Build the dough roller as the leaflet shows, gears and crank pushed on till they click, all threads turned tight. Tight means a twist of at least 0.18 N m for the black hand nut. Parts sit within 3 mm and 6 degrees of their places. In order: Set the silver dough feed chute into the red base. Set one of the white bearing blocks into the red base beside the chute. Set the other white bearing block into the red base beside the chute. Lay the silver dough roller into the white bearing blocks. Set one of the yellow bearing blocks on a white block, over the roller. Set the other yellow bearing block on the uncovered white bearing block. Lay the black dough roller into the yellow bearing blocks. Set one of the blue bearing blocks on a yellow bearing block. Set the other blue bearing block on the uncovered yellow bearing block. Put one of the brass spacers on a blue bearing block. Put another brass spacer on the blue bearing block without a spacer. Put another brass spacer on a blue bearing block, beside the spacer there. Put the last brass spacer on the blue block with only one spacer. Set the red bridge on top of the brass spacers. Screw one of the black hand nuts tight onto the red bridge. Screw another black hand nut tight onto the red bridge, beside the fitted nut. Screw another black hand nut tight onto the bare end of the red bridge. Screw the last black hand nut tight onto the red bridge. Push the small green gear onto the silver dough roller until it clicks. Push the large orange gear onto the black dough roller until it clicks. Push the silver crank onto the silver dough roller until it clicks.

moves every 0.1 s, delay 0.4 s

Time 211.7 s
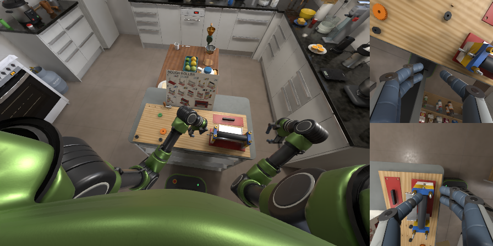C563 R620667314501600500500500400032t500475646i512524646m488524647e570656247 L517679324498600497599503517032t500525645i512476647m488476647e456656260 E508562

hold
hold
hold
hold
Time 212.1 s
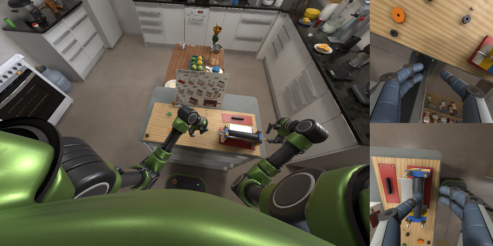C563 R621667314501600500500500400032t500475646i512524646m488524647e568656247 L518679324498600497599503516032t500525645i512476647m488476647e455656260 E508562

hold
hold
hold
hold
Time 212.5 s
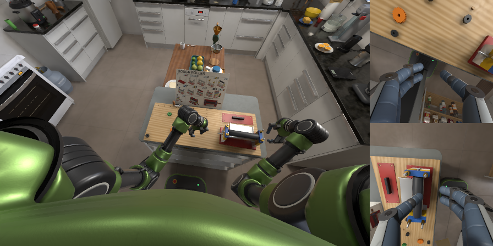C563 R620667314500600500500500400032t500475646i512524646m488524647e564656246 L517679324497600497599503516032t500525645i512476647m488476647e451656260 E508562

hold
hold
hold
hold
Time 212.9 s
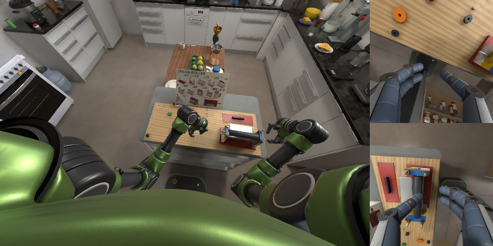C563 R620667314500600500500500400032t500475646i512524646m488524647e566656247 L517679324498600497599503517032t500525645i512476647m488476647e452656260 E508562

R496505509500501500500t500499499i500501500m500501499 L486498501500494500500
R494513520500502500500 L472497503500488500500
R492523536500503500500t500499500m500501500 L454495507501482499500
R492530546500503499500 L442494509501480499500
